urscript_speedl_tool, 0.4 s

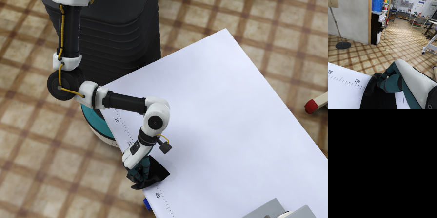R -97 1178 323, 18 90 -39, -91 0 -42, 0, tips 15 38 125, 17 51 126, 6 45 63, -10 43 56, -22 42 51. Camera 1193, -2 90 43, 100 2 0

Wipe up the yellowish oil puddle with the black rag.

speedl(in_tool([-0.093, 0.010, -0.045, 0.00, 0.00, 0.00]), a=5)
rq_move(255)
set_thumb([0.000, 0.000, 0.000])
set_index([0.000, 0.000, 0.000])
set_middle([0.000, 0.000, 0.000])
set_ring([0.000, 0.000, 0.000])
set_little([0.000, 0.000, 0.000])
